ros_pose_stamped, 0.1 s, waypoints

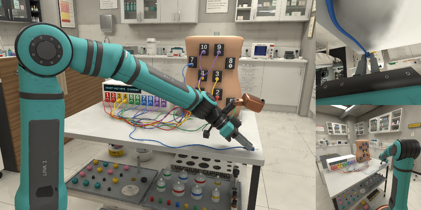R 232 -674 31, -28 -73 -63, 94 -35 -1, 12. Camera -531 -265 411, 96 -10 -27, -10 -100 0
pose: {position: {x: 0.2324, y: -0.6740, z: 0.0306}, orientation: {x: 0.740, y: 0.516, z: -0.356, w: 0.242}}
gripper: {position: 0.0119}

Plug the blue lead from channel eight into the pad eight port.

pose: {position: {x: 0.2483, y: -0.6713, z: 0.0746}, orientation: {x: 0.694, y: 0.578, z: -0.330, w: 0.274}}
gripper: {position: 0.0000}
